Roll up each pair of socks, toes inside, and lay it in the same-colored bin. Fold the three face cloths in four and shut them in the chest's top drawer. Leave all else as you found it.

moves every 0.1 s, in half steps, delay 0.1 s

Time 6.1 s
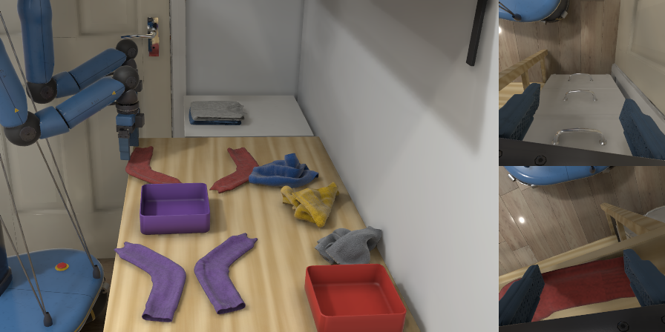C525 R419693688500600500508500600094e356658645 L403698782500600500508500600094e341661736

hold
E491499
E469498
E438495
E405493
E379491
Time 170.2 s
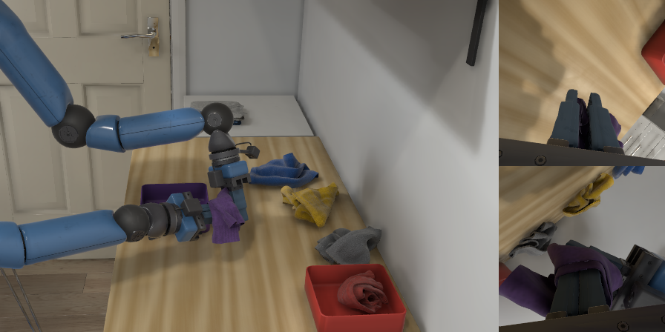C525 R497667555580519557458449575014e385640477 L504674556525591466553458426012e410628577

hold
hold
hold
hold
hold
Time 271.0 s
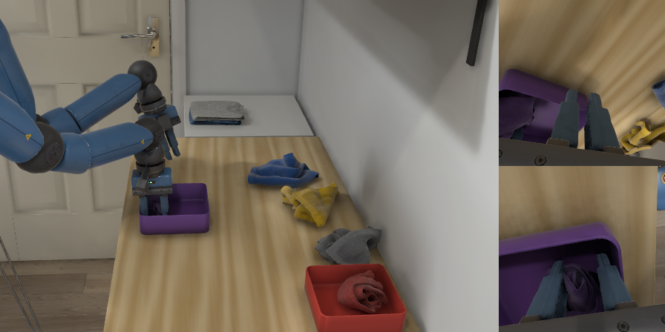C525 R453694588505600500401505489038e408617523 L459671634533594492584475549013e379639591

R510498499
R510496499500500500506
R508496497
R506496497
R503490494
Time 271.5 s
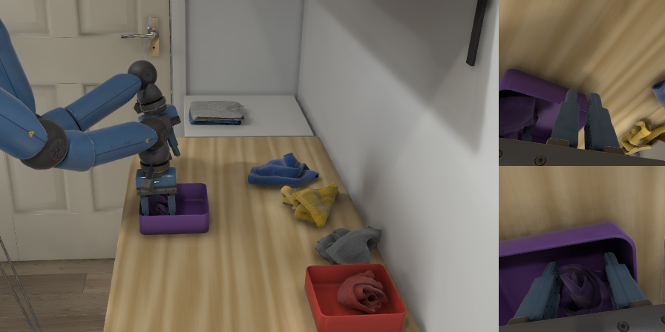C525 R455693588505600500401505490052e410615523 L459671634533594492584475549013e379639591

R501484494
R499478494
R501470494
R503462494
R503456494
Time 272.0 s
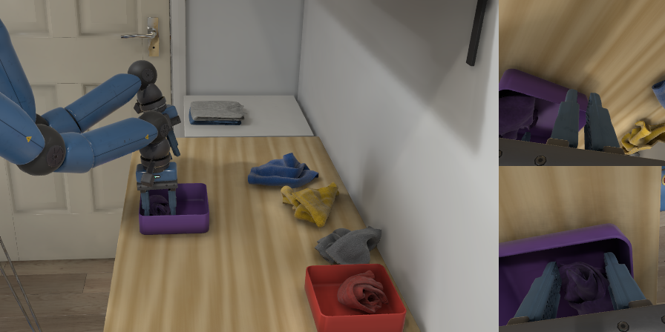C525 R456688587505600500401505489052e409618521 L459671634533594492584475549013e379639591

R503450494
R505446492
R505446490
R505450488
R505460487
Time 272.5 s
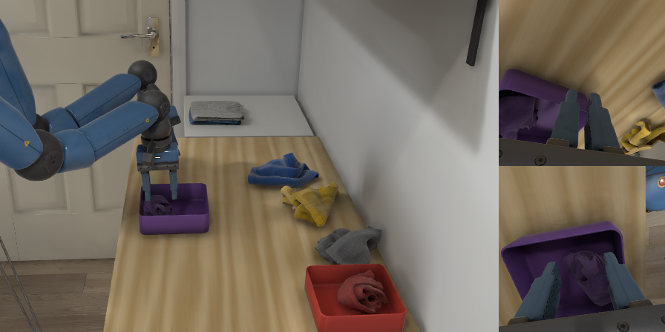C525 R457673584505600501401505489052e408620518 L459671634533594492584475549013e379639591

R505470487
R503484492
hold
hold
R509492491500496498500 L504490496504504496500
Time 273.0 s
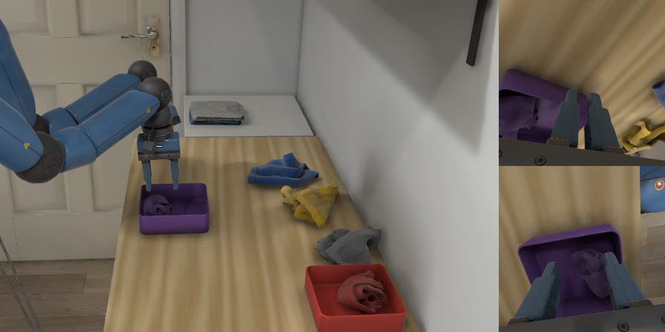C525 R458668582505600500401505489052e409620518 L459671634533594492584475549013e379639591

R519482476498492496500 L509478489509508491503
R528472461495486493500 L514466481516510484500
R537466454493482491500 L516458478520512480506
R542466450495482491500 L519454474520514480500
R544466448495482491503 L519456474520516478500
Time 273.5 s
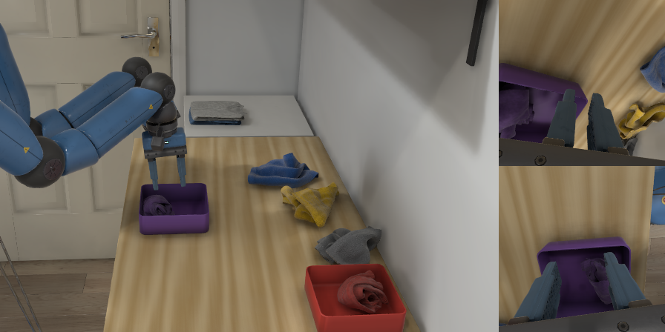C525 R465661573511599498403510478052e410622514 L462663630544590501583459537019e375640586

R546468451493482491500 L519458472520516478500
R547470453493480491500 L519458472520514478505
R548472451493480491500 L519458472520514478500
R548474451493482489500 L518460468520514478500
R550476451493482489500 L518460466520514478500
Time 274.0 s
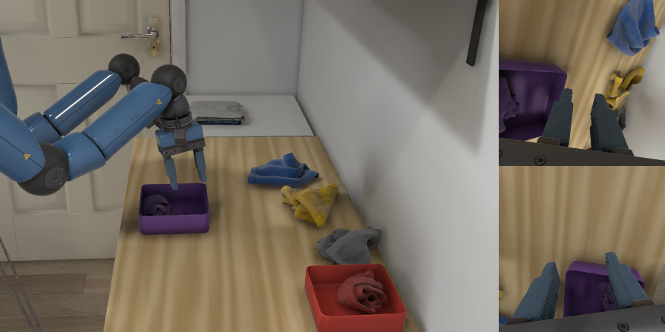C525 R478653560519598495410516460055e414623509 L467651622563577510576437515024e367641580

R552478451495482491500 L518460466520514478504
R551482453495482491500 L518462466520514480500
R553484453493482491500 L516464465520516480503
R553488453493480489500 L514466463520516478500
R555490454493480489503 L516466462520514478503
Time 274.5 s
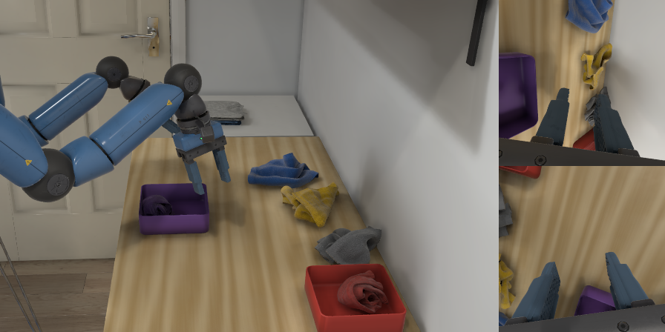C525 R491648547528596494419520445055e417623505 L472642613577563514564424493031e361641577

R556494452493478489500 L514468459520514478500
R557494454493478489500 L514468459520514478503
R559494454493478489500 L515468457520514478500
R563494455493478487500 L513468455520516478503
R565494455491476487500 L513470455520516478500
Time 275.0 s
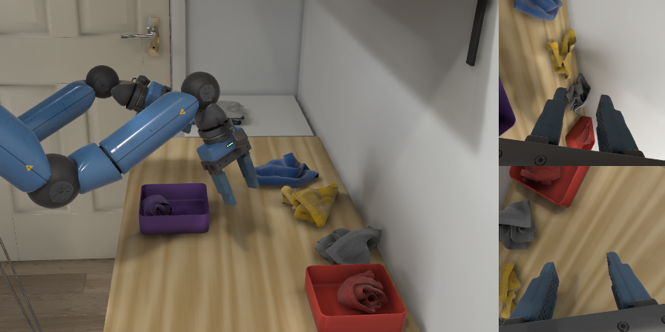C525 R509646533540592495437523426058e423622498 L476632601591541512542416467040e352640575

R565494455491476489500 L513470453520514478500
R565494455493478489500 L513472451520514480500
R565496455493478487500 L511472451520514480505
R567494455493478487500 L512474449520516478500
R569494455493478489500 L512474447520516478503
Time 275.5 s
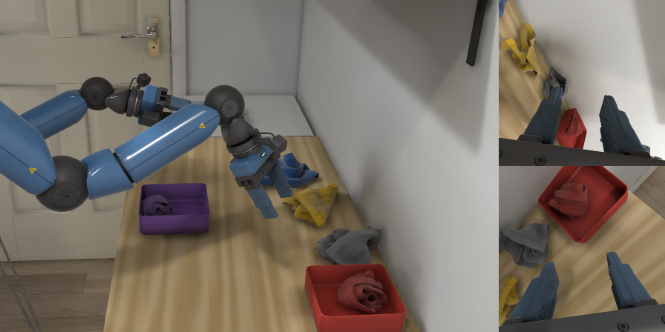C525 R526645522549587498455523414058e428621493 L480625589597522506522418447045e348640576

R571496457493478489500 L510474447520514478500
R571496459493478489500 L510478447520514480500
R556498466495482489500 L509484457516512484500
R539498476497486492500 L505486468511510487500
R519498488 L502492484
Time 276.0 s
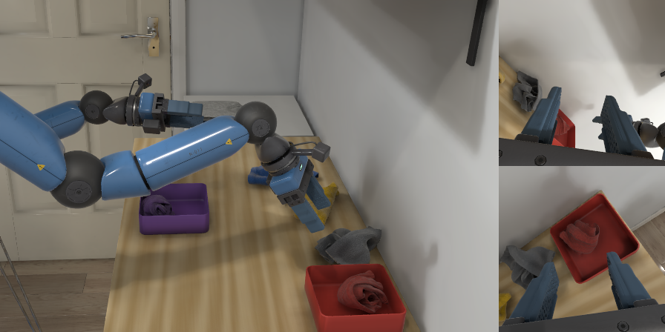C525 R545644510558581504477521405058e437615487 L483618574600502495498428431048e347640578

hold
hold
hold
R500500500
L500500498
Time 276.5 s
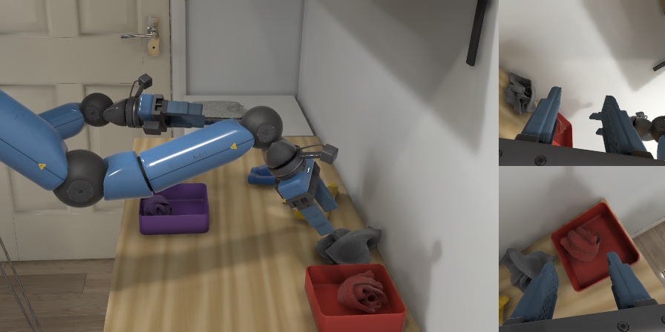C525 R547644509559581505479521404058e437614486 L483618573600500493495429430048e347640578

B502500500
B508499500
B516499500
B523499499
B527499499
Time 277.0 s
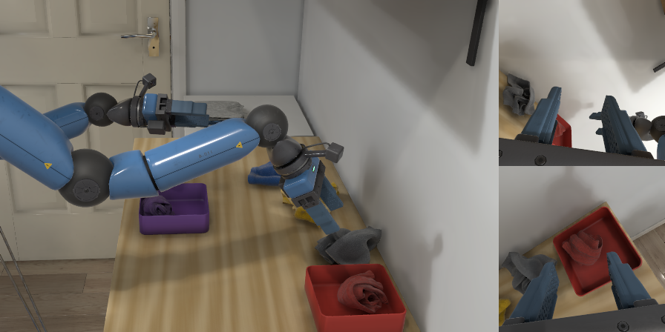C525 R552643509559581505479521404058e443614487 L488617573600500493495429430048e354640578

B526499500
B520499500
B512500500
hold
hold
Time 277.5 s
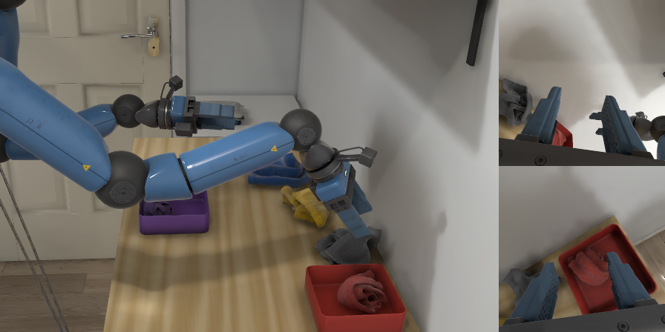C525 R564645510558581505479521404058e453614487 L500618574600501493496429430048e363640579

hold
hold
hold
hold
hold
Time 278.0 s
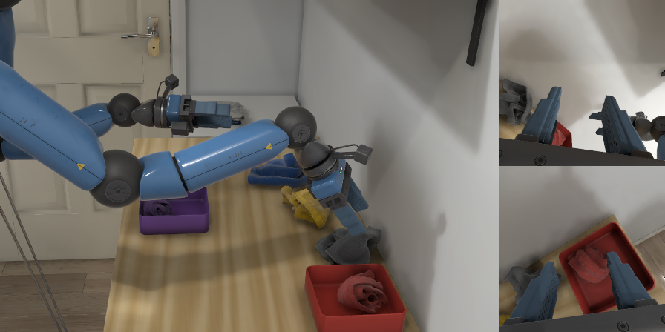C525 R563644509559581505479521404058e452614487 L498618573600500493495429430048e363640579

hold
hold
hold
R500502500 L500502500
R502512500e500510500 L502512500e500510500
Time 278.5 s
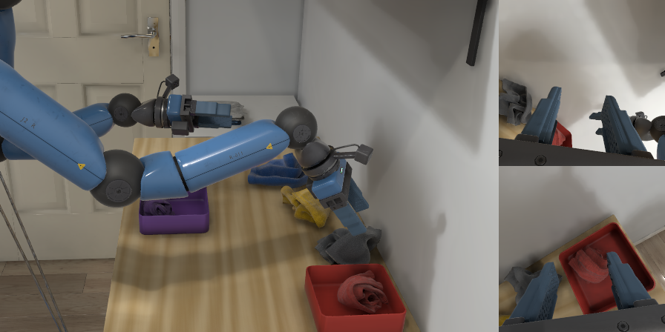C525 R562644510559581505479521404058e452614487 L498618573600500493495429430048e363640579

R500526500e500526500 L500526500e500526500
R500538500e500538500 L500538500e500538500
R500548500e498542500 L500548500e498540500
R500546500e498542500 L500546500e498540500
R498544500e498542500 L500544500e498540500
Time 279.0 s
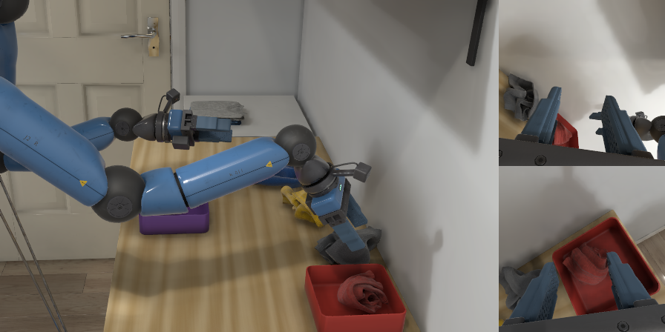C525 R562655510559581505479521404058e452624487 L498629574600500493495429430048e362649579

R500538500e500540500 L500538500e500540500
R500536500e500540500 L498538500e500540500
R500538500e500540500 L498538500e500540500
R498540500e500540500 L500540500e500540500
R500534500e500538500 L500534500e502540500
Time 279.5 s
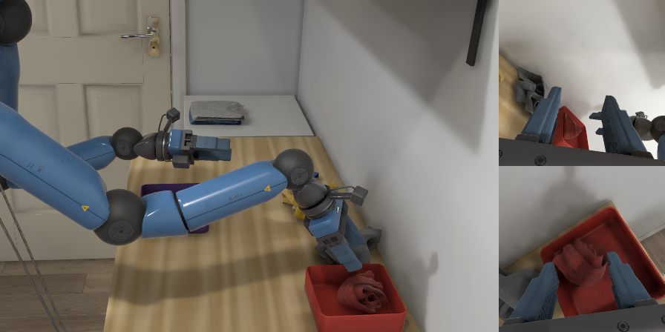C525 R562666510559581505479521404058e452635487 L498640573600500493495429430048e362660579

R500520500e502532500 L500520500e504536500
hold
hold
hold
hold
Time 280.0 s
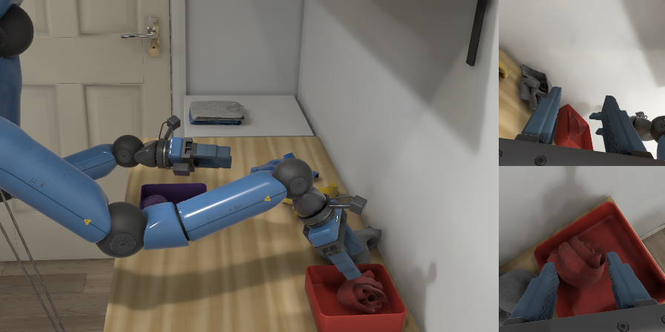C525 R562669510559581505479521404058e452639487 L498643573600500493495429430048e363665579

hold
R504508498504506502504
R511514495507512507507
R515520494511518509500
R517526492515522512503
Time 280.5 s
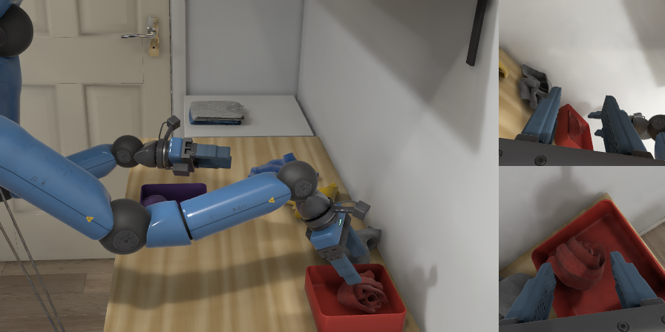C525 R564672509556583504470525408065e455636487 L498643573600500493495429430048e363665579

R517530494517526512500
R515530496517526512500
R510532497513522511500
R508532499511518509500
R506534501508510505500
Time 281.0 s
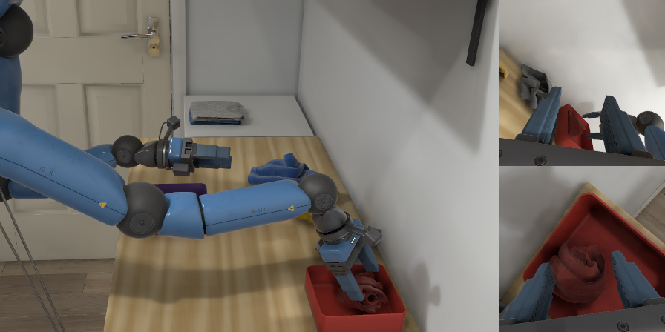C525 R568681508547588505448532421068e462627487 L498643573600500493495429430048e363665579

R506534501502502502503
R504534500500500500500
R502536500
R502530500
R502520500500500500503
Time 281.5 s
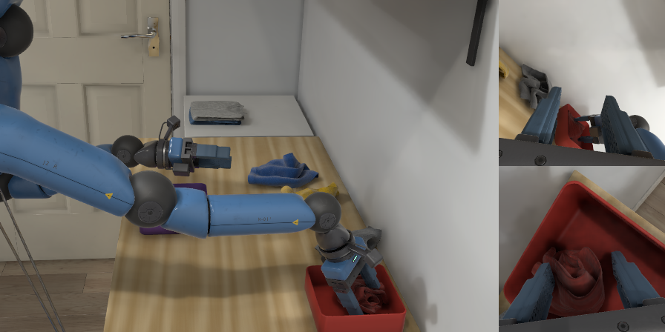C525 R569690508546588505447533422071e465623488 L498643573600500493495429430048e363665579

R500512500
hold
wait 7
R500502500500500500493
hold
hold
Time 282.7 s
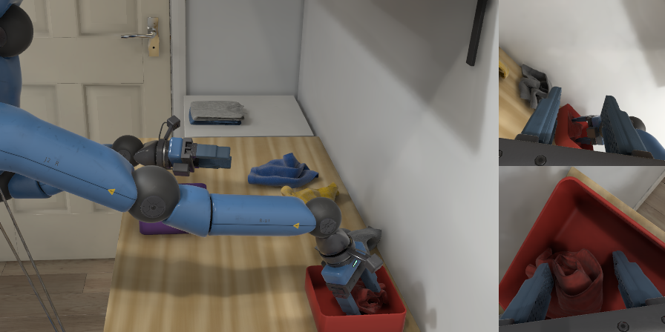C525 R570692508546588505447532422071e466621488 L498643573600500493495429430048e363665579

hold
hold
R500500500500500500496
hold
hold
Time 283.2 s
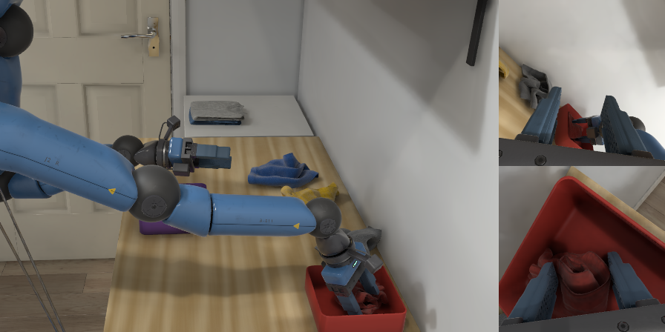C525 R569692508546589505446532422060e466621488 L498643573600500493495429430048e363665579

R502498502500500500493
hold
R502500504500500500493
R502500504
R504498504500500500493
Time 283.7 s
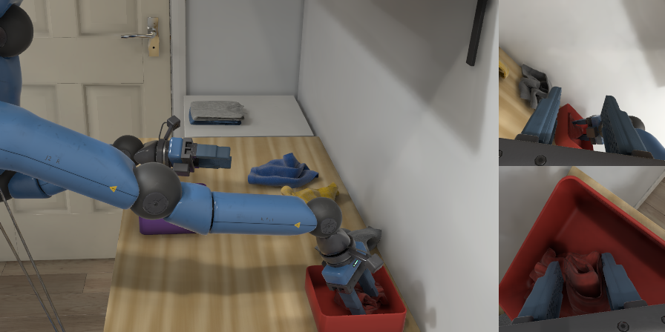C525 R570692509546589505446532422046e468619489 L498643573600500493495429430048e363665579

hold
R502500504500500500493
R502500504
R504498504500500500493
R502500504
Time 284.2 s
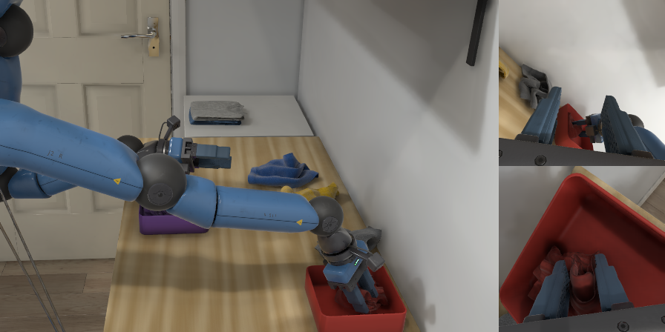C525 R571692509546588505446533422032e469616489 L498643573600500493495429430048e363665579

R502498504500500500493
R502500504e512468505
R502498504500500498493e515466506
hold
R498500502500500500494
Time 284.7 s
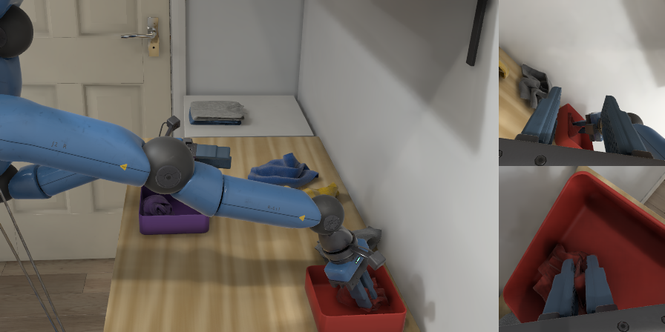C525 R571692511547588505447533422014e472608491 L498643573600500493495429430048e363665579

hold
hold
L500500500
R500500500500500500495
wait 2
Re496518498
R502494498e483546494
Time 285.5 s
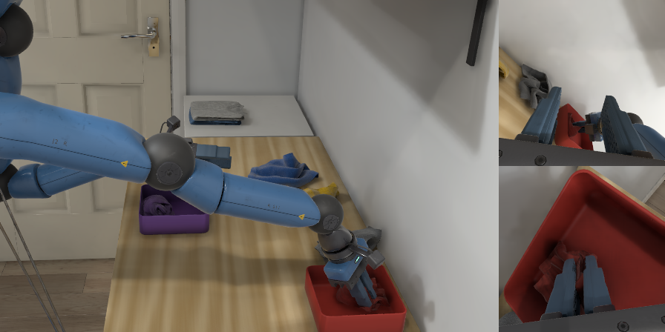C525 R571692511547588505447533422012e472609491 L498643573600500493495429430048e363665579

R498482498
R492464495
R488450495
R487442495
R486436497
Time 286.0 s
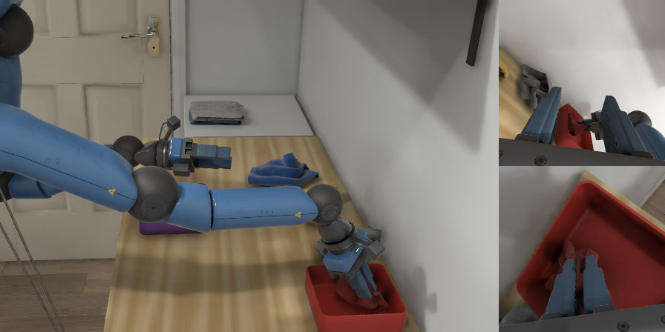C525 R570683510547588505447533422011e464625489 L498643573600500493495429430048e363665579

R490428499501500494500
R494420501503498488500
R494412503504498484500
R492408503504500484500
R490412503504500484500
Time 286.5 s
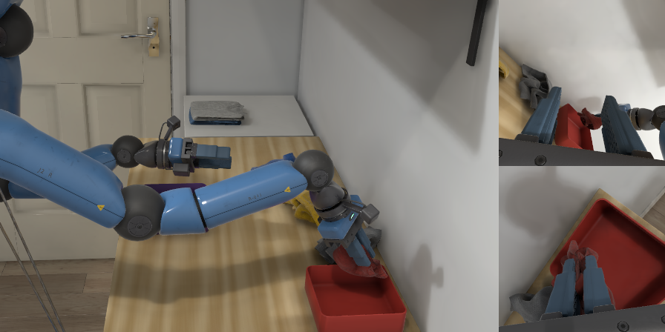C525 R567661510555583507451539422011e459632488 L498643573600500493495429430048e363665579

R487418505506498485500
R483428512512492485500
R476434522518488486500
R467436531520486484500
R460438538520484484500
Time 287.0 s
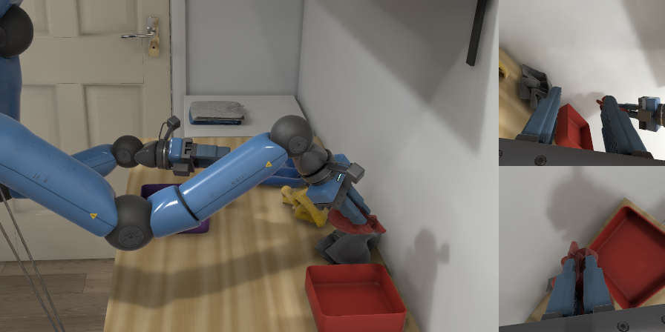C525 R561640513565573519462554425011e455637486 L498643573600500493495429430048e363665579

R451442547520484484500
R444444554520484484500
R439450562520486484500
R437454564518486486500
R444466552515488488500
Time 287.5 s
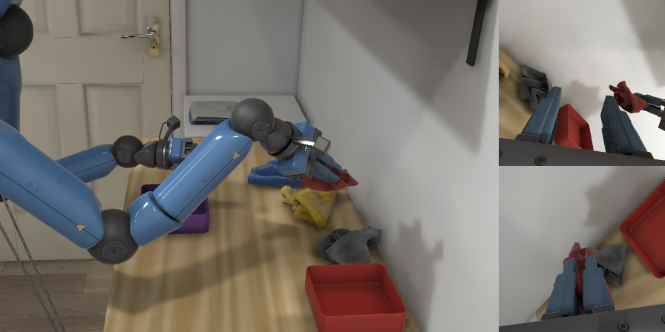C525 R546625528571557541482571432011e446645488 L498643573600500493495429430048e363665579

R460478538511490491500
R480488522507494495500
R493496505
hold
hold
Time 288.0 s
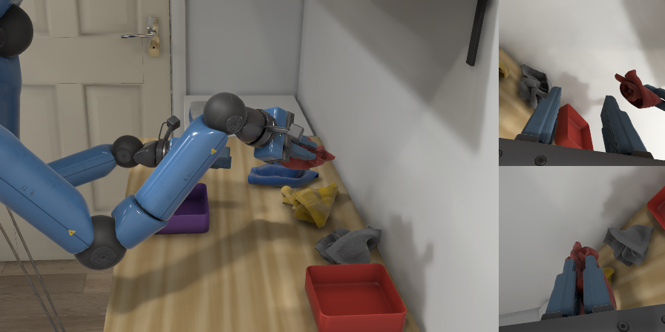C525 R539621535572550549490576436011e443647489 L498643573600500493495429430048e363665579

hold
hold
hold
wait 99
L500500500492502501500
R496500500 L500500500483504504500
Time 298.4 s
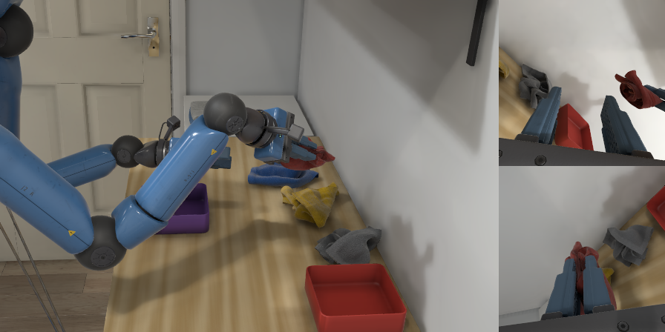C525 R539621535572550549490576436011e443647489 L498643573600500493495428430048e363665579

R494502499 L500498502477506506500
R492502499 L500496502469508507500
R492502499 L502498500467510507500
R492502497 L502498500467510507500
R492502497 L502498500465510508500
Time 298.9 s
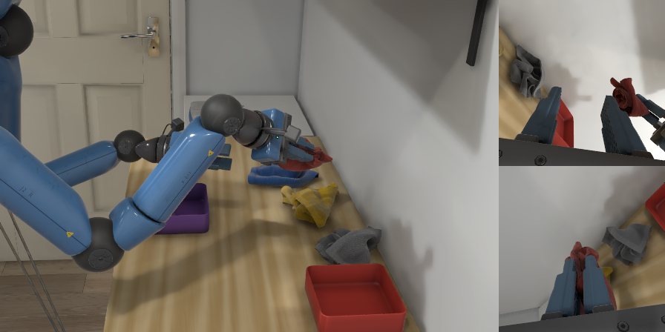C525 R537621535572550548490576436011e441648488 L499643574599503485495413452048e365665577

R492502497 L500498500465510508500
R492502499 L502498498467510509500
R492502499 L502498498467508509500
R494502499 L502496500467508507500
R494502497 L502496498467510507500
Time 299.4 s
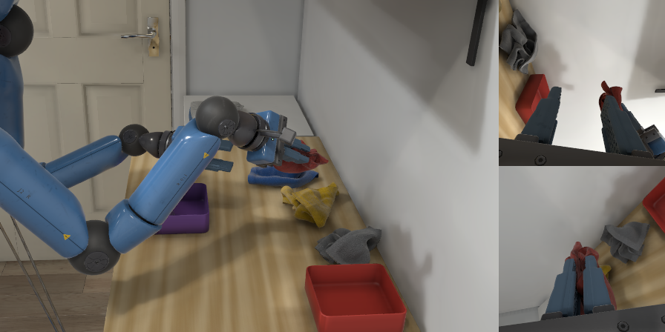C525 R535622534572550548490576436011e440650488 L499642574597504475500401483048e368666577

R492502497 L504496498467510509500
R492504499 L504498498467510509500
R492504499 L502498498467510509500
R492502499 L502496498465508506500
R492500497 L502496498465508506500
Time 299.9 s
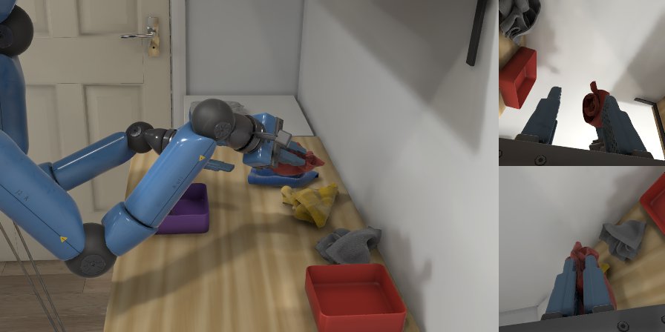C525 R533623534572550548490576436011e438651487 L500641573594501465507401516048e371666577

R494502497 L504496500467510509497
R494502497 L504494498467510509500
R492502499 L504496498467510509500
R492502499 L502498498469510511500
R492502499 L502496498470512515500
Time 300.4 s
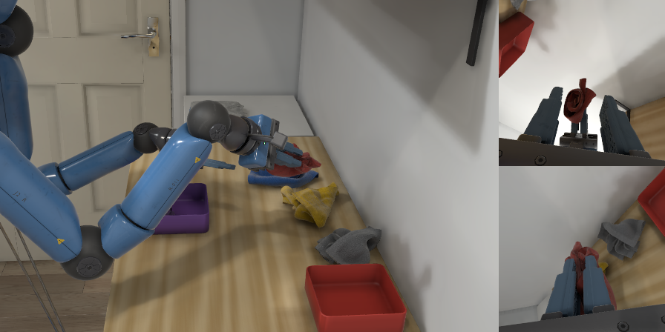C525 R531624533572550549490576436011e437652487 L501640573590496458516411543045e374666577

R492502497 L504498496474514517500
R492504497 L504498496474514519500
R494504499 L505498494474514519500
R494502499 L505498494474514519500
R492502497 L505498494474514519500
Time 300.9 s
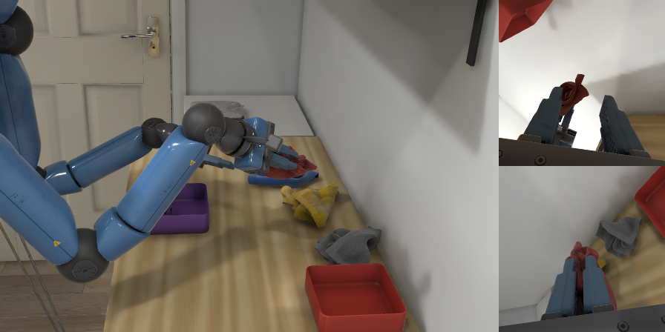C525 R530625533572550548490576436011e435653486 L502640572585498447536430561045e380666579

R490502497 L505496494474514519500
R492502499 L507498495474514521500
R492502499 L507496493474514521500
R492502497 L507498493474514519500
R492502497 L507496493474514519500
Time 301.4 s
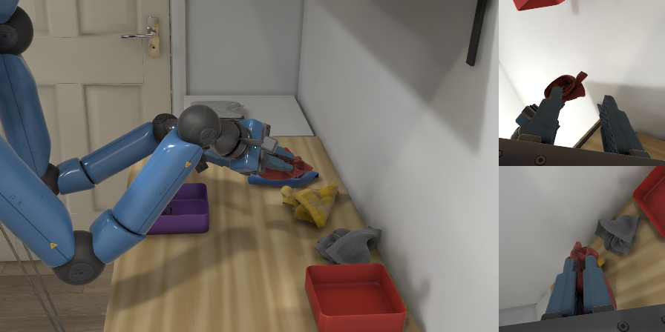C525 R527626532572550548490576436011e433654486 L504639570576499436558459570045e389666582

R494502499 L507496493474514519500
R494502499 L507496493474514519500
R492502499 L507494493474514519500
R492502497 L507494493474514519500
R494502497 L507496493474514519500
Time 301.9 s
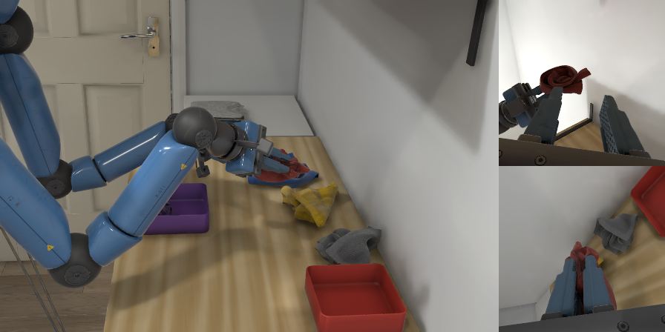C525 R525626532572550548490576436011e431655485 L506638568568495427573490568045e395664585

R494502497 L509496493474514519500
R494500499 L509494491474514519500
R496500500 L509494491474512519500
R496502500 L507494493474514519500
R496502500 L507494493476514520500
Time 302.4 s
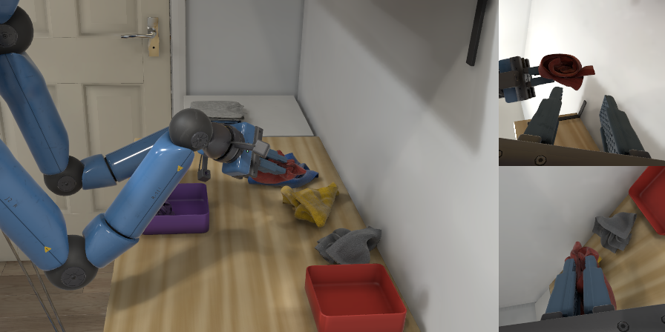C525 R524627531572550548490576436011e430656485 L509637566559487421580521556045e401663587

R496500500 L509496493478516522500
R496500500 L509496491481518524500
R496500500 L509496489483518524500
R496500500 L509496489485520525497
L509496491485520525500
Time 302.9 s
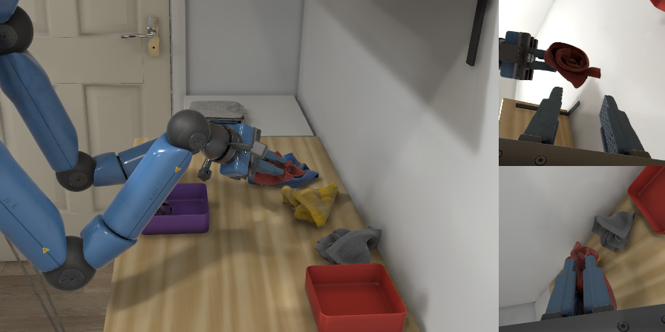C525 R523627531572550548490576436011e429656485 L511636563549483415580548536045e409660589

R498500498 L509496489485520527500
R496502498 L511496487485520527500
L511496487487520525500
L511496487487520525500
R498498500 L511494487485520525500
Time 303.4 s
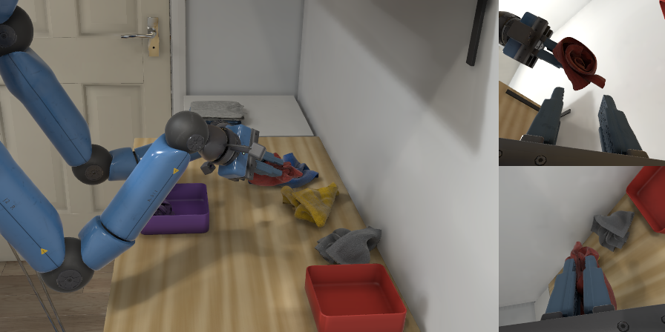C525 R522628531572550548490576436011e428657484 L514635560537481409571568515042e416657590

L511494487485520525500
R498500500 L511494487485520527500
R498500500 L511494487485520527500
R498500500 L514492485485520525500
R498500500 L516494486485520525500
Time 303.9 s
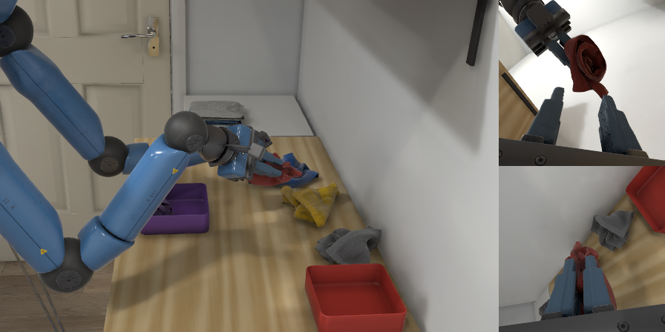C525 R522628531572550548490576436011e428657484 L517633557524475406553585491042e426652591

L513494487485520525500
L511494489488516521500
L507496491493510513500
R498498500 L502498496497506508500
hold
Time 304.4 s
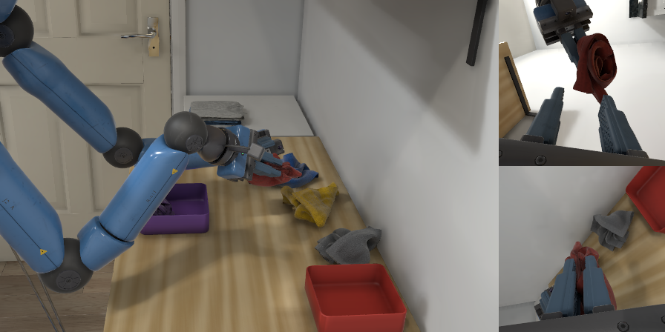C525 R522628531572550548490576436011e428657484 L521632553514468406531591473042e434646591

L500498500
hold
hold
L507494493
L516490484
L521486476
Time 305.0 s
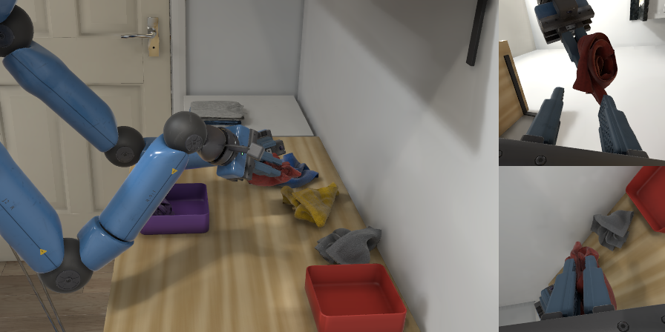C525 R522628531572550548490576436011e428657484 L522631552514468406531591473042e436644591

L521486470500498498500
L513486471
L503490476
L498494480
L496496481
